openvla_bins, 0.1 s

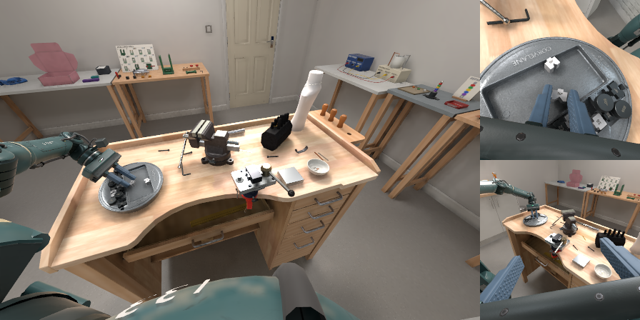R 403 -27 233, -82 -13 55, 45 -75 49, 110. L -402 75 634, 71 61 36, -18 65 -74, 24. Base. Head 14 41. Camera 781, 0 -75 -66

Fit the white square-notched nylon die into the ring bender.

128 128 128 128 128 128 255 128 128 128 129 129 129 0 128 128 128 128 128
